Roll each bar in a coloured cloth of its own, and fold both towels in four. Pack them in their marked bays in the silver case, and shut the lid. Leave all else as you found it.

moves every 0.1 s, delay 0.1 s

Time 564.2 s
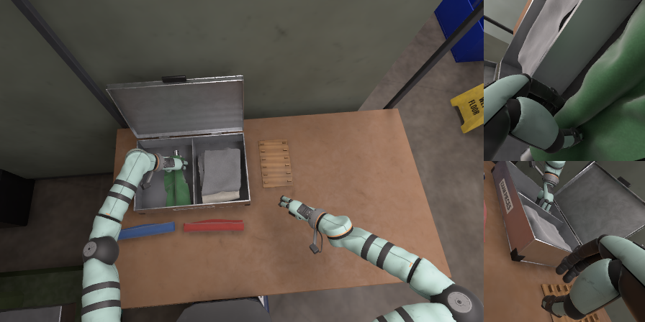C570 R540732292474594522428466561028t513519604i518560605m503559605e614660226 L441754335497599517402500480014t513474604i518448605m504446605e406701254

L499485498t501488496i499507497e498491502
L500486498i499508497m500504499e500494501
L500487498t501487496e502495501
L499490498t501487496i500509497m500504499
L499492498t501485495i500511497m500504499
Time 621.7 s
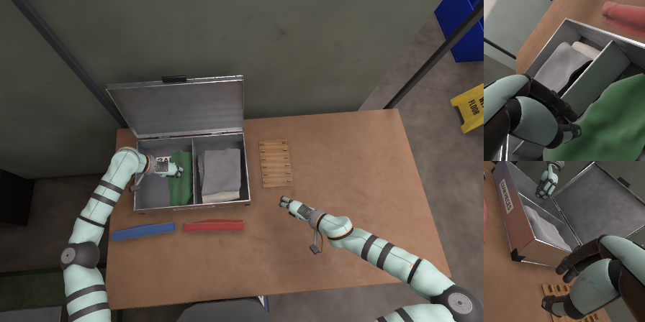C570 R540732292474594522428466561028t513519604i518560605m503559605e614660226 L442739323506600506401507491004t513469604i517453606m503452605e395695251

L496490494
L498493496
hold
hold
hold
hold
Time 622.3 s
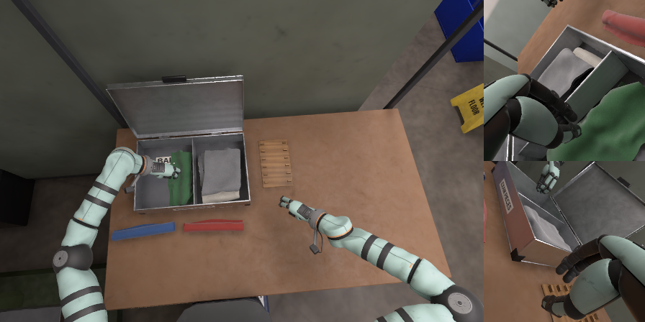C570 R540732292474594522428466561028t513519604i518560605m503559605e614660226 L441735321506600506401507491004t513469604i517453605m503452605e392693250

Lt500504500i500497500m500497500
L499499500t500509500i500491500m500492500
L499500501t500514500i500486500m500486500
L500500502500500499500t500517500i500483500m500483500
L500500504t500519500i500482500m500482500
L500500504501500499500t500519500i500481500m500482500
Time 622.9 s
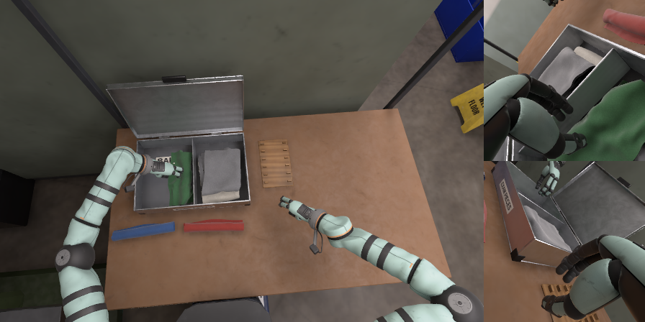C570 R540732292474594522428466561028t513519604i518560605m503559605e614660226 L441736322507600506401508491034t513483604i517437606m503437605e393693250

L500501504t500520500i500481500m500482500
L500501504500500499500t500516499i500486499m500482500
L500501505t500513499i500491499
L500501505i500494499
L500500503501500499500
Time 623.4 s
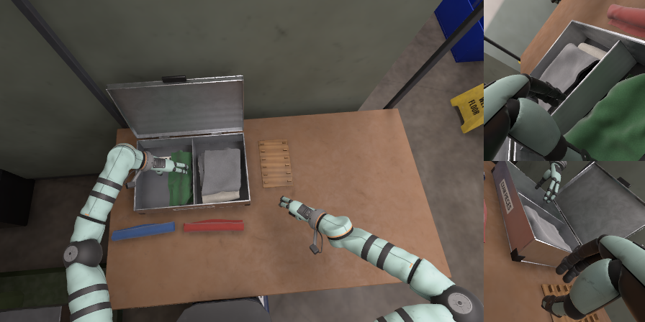C570 R540732292474594522428466561028t513519604i518560605m503559605e614660226 L441737325509599506401509491081t513509604i518414605m503412605e398694252

L500500502
L499500501
L499499500
hold
L500498499
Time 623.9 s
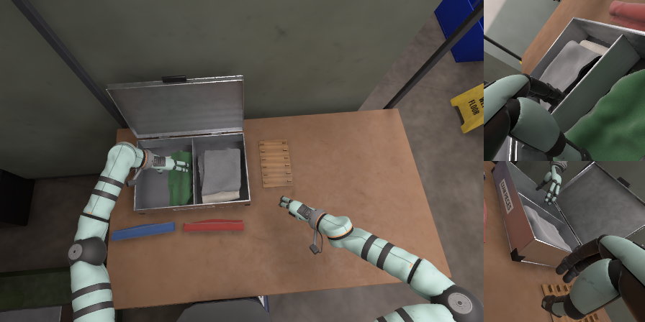C570 R540732292474594522428466561028t513519604i518560605m503559605e614660226 L441738327510599506401510491081t513511603i518413605m503411605e400694254

hold
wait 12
L499500498
L500501498
L500504499
L500507499
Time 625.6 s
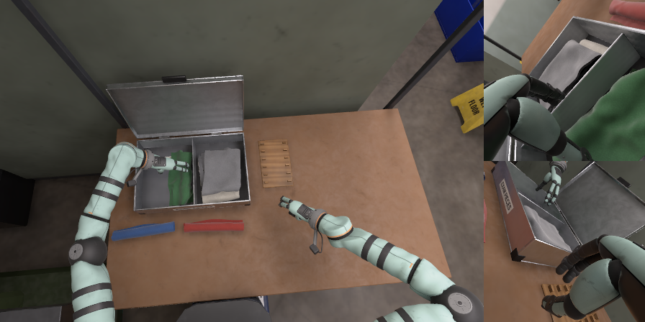C570 R540732292474594522428466561028t513519604i518560605m503559605e614660226 L441739327510599506401510491081t513511603i518413605m503411605e400694254

L500509498
L499510498
L499511498
L500511498
L500511498
